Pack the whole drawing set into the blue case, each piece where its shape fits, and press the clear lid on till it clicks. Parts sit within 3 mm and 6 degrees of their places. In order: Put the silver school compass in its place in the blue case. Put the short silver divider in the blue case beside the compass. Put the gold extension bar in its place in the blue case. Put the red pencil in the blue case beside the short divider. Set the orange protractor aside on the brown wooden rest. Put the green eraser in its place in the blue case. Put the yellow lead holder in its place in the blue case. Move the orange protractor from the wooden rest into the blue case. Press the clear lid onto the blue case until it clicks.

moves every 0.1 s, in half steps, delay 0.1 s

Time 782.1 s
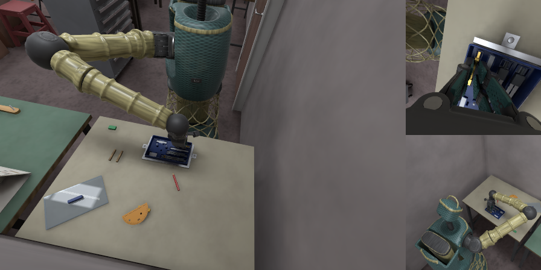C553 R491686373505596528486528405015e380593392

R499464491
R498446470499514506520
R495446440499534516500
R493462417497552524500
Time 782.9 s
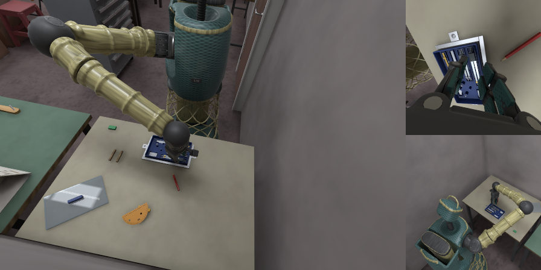C553 R489674348498597524433516427033e390581392

R491520418489562522500
R493526439492544516500
R496532463494524509500
R498528484
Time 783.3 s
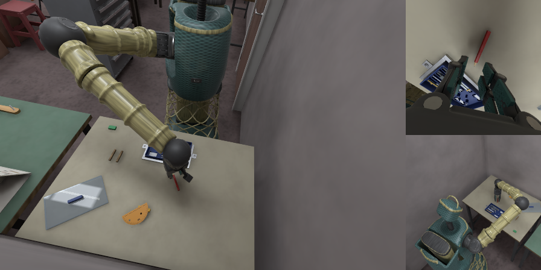C553 R487679333492598521409502458033e401579388

R499514496498502501500
hold
hold
hold
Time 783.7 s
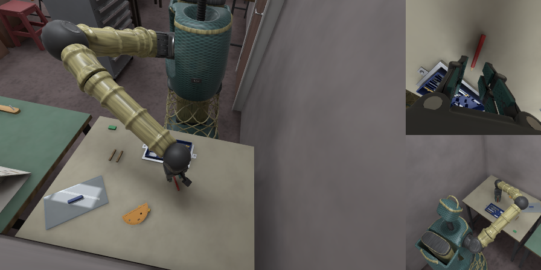C553 R487681332492598520408501460033e403580386

R503514500
R503526500
R502530499
R500524500
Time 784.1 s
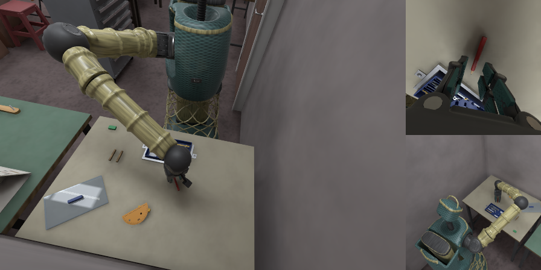C553 R487686331492598520408500460033e403582385

R501518502
R501510502500500500473
R500504500
hold
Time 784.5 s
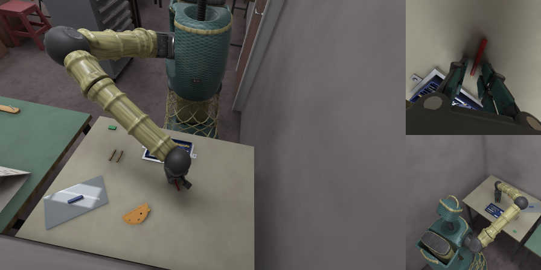C553 R487688331492598520408500460019e404583384

hold
R500496500
R500476503
R500452507497496500500
R499438533496474498500
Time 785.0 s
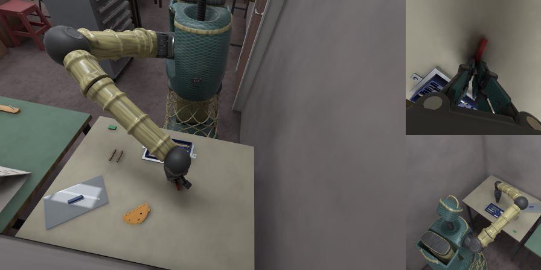C553 R487685332492598520408500460008e403580386

R498440560498450497500
R496460581499434498500
R496480588500428500500
R497494593500426500500
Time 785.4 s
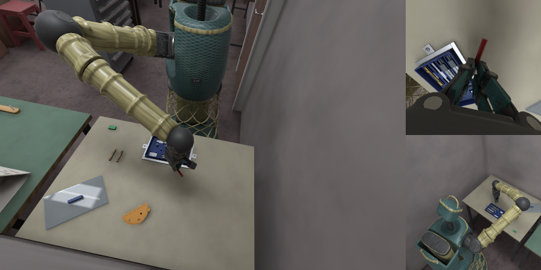C553 R486675345487598513430500429008e396574392

R496502591501428502500
R496512584502436503500
R496520571502446503500
R499526550504466502500
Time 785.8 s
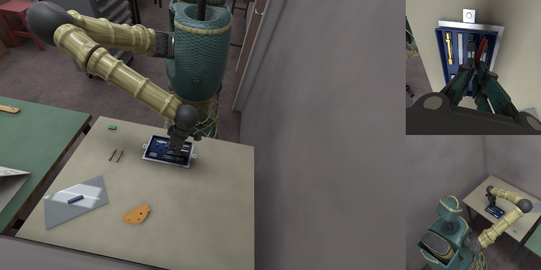C553 R485676364481598505473500404008e391573396

R500526527503486500500
R501518509
hold
R501500502
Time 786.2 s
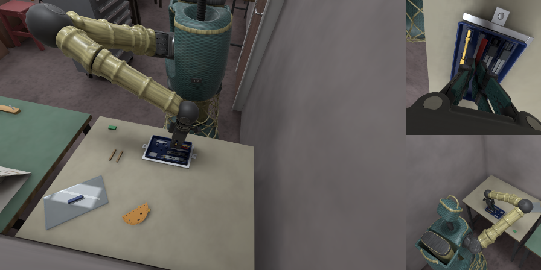C553 R485681369480598503484500401008e391574395

hold
R500502500
R500510500500498500500
R500518503
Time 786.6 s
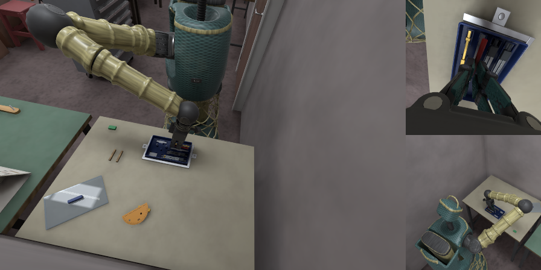C553 R485681369480598504484501401008e392574394

R501520502
R500518500
R500512500
R500508500
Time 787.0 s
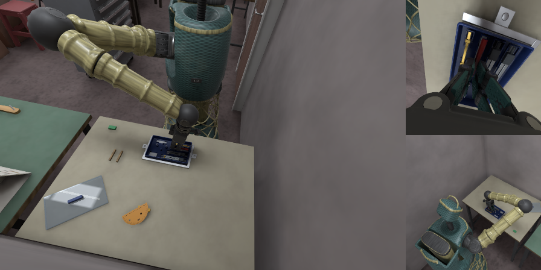C553 R485685369480598504485501401008e392576393

R500508500
R501510502
R501508502
hold
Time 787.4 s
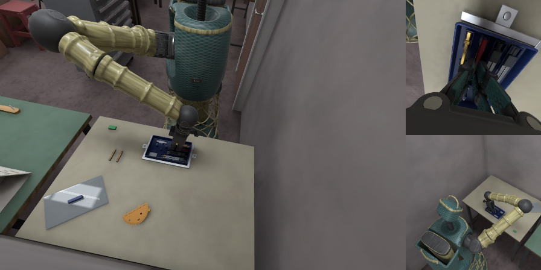C553 R485687369480598504485501401008e393577393

hold
R500494500501500502500
R500488500
R502488499501500502500
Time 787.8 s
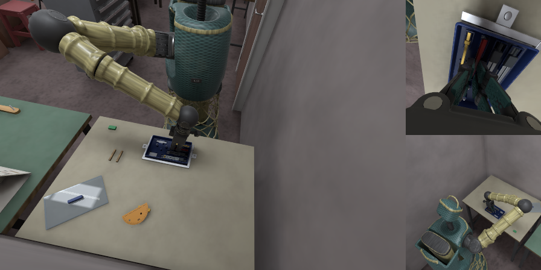C553 R485686369479598504485501401008e393576393

R502490499500500503500
Re503500498
R502498499501500502500
R500500500
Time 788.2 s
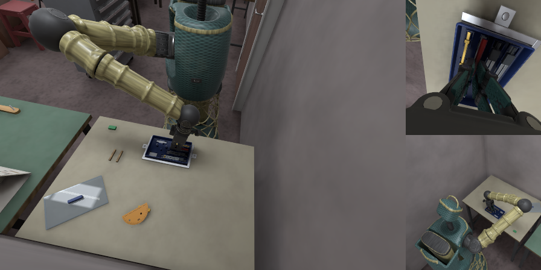C553 R485685369478597504485501401008e393575393

hold
hold
hold
R501504502
R501508502
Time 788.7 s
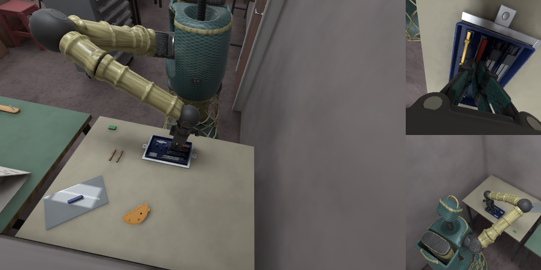C553 R485685369478597505485501401008e393576392

R501510502
R500510500
R500508500
hold
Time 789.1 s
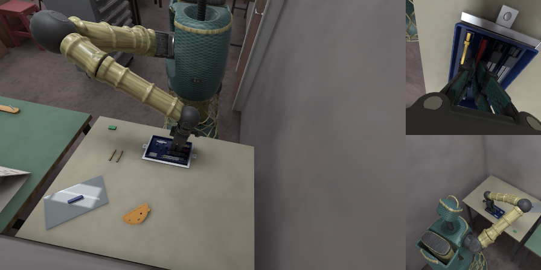C553 R485687369478597505485501401008e394577392

hold
R501500502500500500504
hold
R500496500
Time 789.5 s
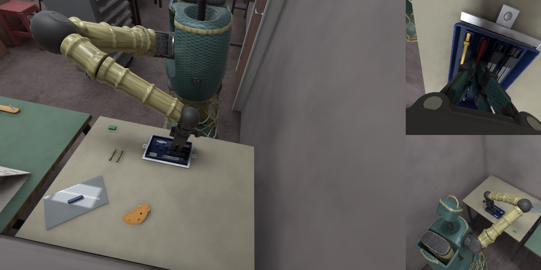C553 R485687369478597505485501401011e394577392

R500476500
R498452494
R485436469498508497500
R471438438497518495540
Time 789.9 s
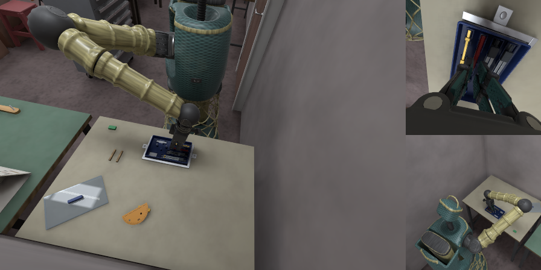C553 R484678367479598504483501402012e391573395

R459458414495530493540
R452478401494540492540
R452490397495546489540
R450496398495546489540e471528504
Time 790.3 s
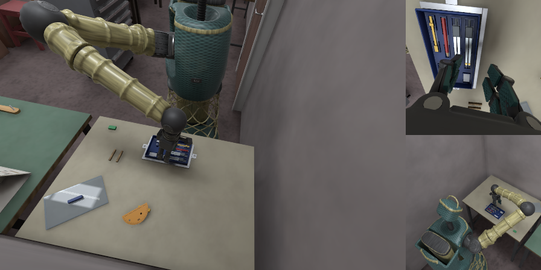C553 R476672349485599506461500408061e385574398

R448498395496546491540e477530499
R449500394496548491522
R451504395499548491500
R451508395499546491500
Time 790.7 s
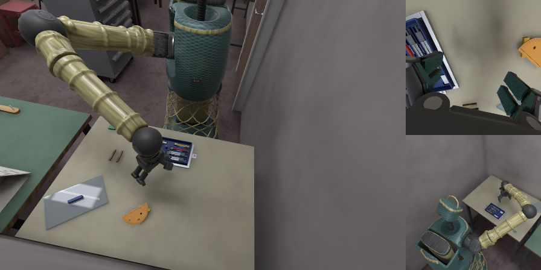C553 R464672324497600508428503430111e381581397

R452518397499546491500
R454526403500546490500
R461542417501538492500
R471552438501530494500
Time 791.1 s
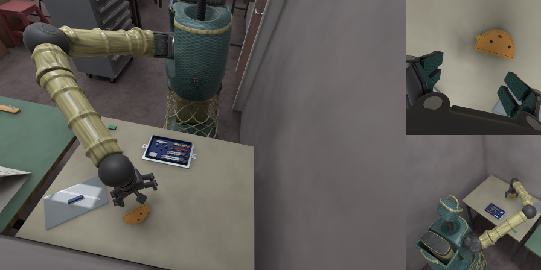C553 R455676306506599509412510454111e382587394

R485550464499516498500
R494538485498506501500
R500522497
hold
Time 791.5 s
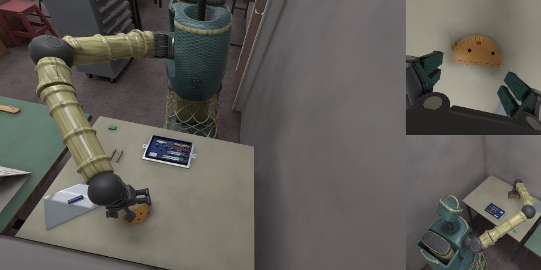C553 R451686299508599509407511464111e384594390

hold
hold
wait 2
R503498500
hold
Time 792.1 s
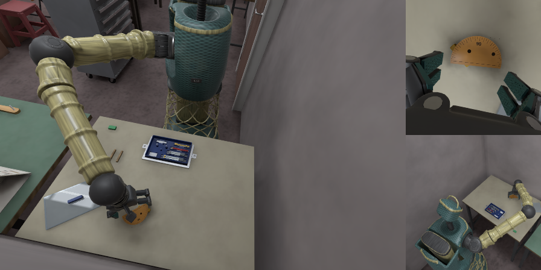C553 R451686299508599509407511464111e384594390

hold
hold
R502510499
R502518499
